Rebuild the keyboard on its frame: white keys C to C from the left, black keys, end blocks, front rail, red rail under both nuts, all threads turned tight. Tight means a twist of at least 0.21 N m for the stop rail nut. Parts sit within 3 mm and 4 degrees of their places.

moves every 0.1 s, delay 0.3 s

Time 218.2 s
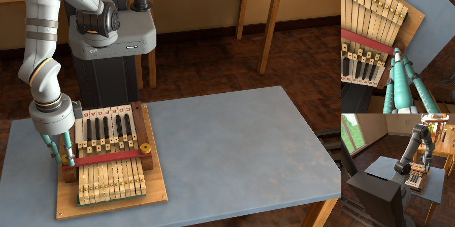C543 R427688409499600499470499405028e435570448

R500500499499552500500
R500500499499553500500
R500500499499553500500
R500500499499553500500
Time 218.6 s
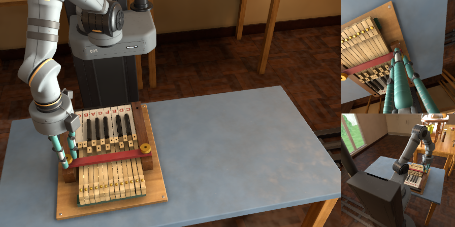C543 R427688409499600499411499455028e436571448

R500500499499552500500
R500500499499553500500
R500500499499552500500
R500500499499553500500e506504505
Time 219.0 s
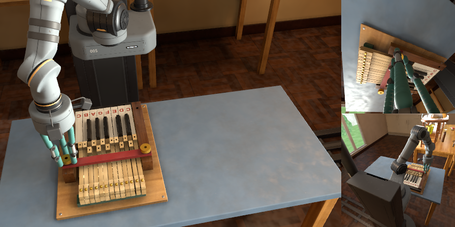C543 R427688409499600500406499533028e438572449

R500500499499553500500
R500500499499553501500
R500500499499552500500
R500500500499553500500
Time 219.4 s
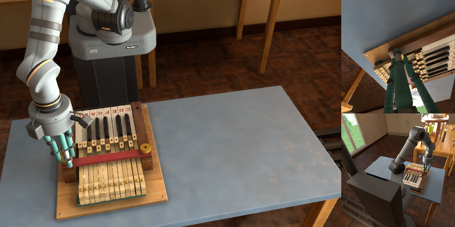C543 R427688409500600500458500591028e440574450

R500500500499552501500
R500500500499552500500
R500500500499553500500
R500500500500553500500
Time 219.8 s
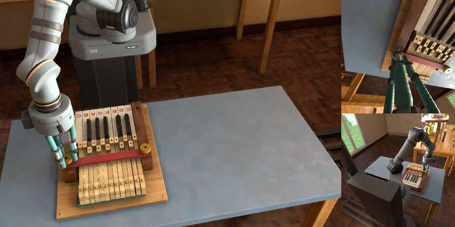C543 R427688409500600499536501593028e441575451

R500500500500551500500
R500500500500543500500
R500500499500532500510
R501500499500518500500
